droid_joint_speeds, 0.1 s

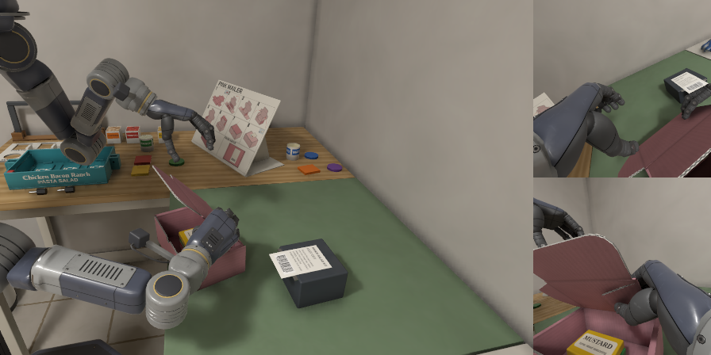R joints -41 15 67 74 81 -82 -58, 489 -56 133, 9 91 -40, 76 20 62, 4, tips 11 34 123, 18 52 125, 3 54 124, -12 57 120, -30 56 110. L joints 37 27 -67 126 1 -86 46, 462 75 245, 29 -23 -93, -96 -6 -28, 69, tips 15 -5 125, 21 -88 126, 4 -88 125, -13 -89 121, -28 -91 109. Torso joints 620. Base. Camera 428 -674 554, 25 85 -45, 96 -26 4

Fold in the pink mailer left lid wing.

[-0.08, -0.02, 0.01, 0.03, 0.02, 0.09, 0.05, 1.00, 0.000, 0.000, 0.000, 0.000, 0.000, 0.000, 0.002, -0.010, -0.011, 0.000, 0.000, 0.000, 0.000, 0.000, 0.000, 1.22, -0.58, 0.22, 0.04, 1.22, 0.55, -0.99, 0.28, 0.000, 0.000, 0.000, 0.000, 0.000, 0.000, 0.000, 0.000, 0.000, 0.000, 0.000, 0.000, 0.000, 0.000, 0.000, 0.000, 0.000, 0.000, 0.00]
